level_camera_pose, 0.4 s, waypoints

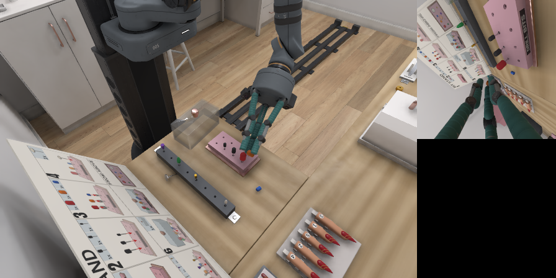R 80 471 351, -40 40 -83, 6 91 41, 16. Base. Camera 577, -3 78 63, 100 4 0
R520618338460540417506591541016 B500500500

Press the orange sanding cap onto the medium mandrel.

R516616344455523414457579543008
